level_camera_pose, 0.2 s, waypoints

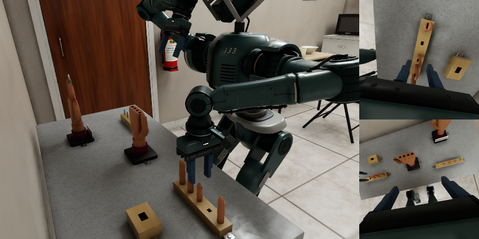R -45 142 967, -37 90 -21, -49 0 87, 110. L 43 402 551, 0 100 0, -86 0 -52, 40. Base. Camera 510, -1 40 92, 100 3 0
R489535492463590479451500587110 L511600388500600500414500448040 B500500500

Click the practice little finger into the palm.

R489535492463591479451500587110 L511601388500600500414500449040
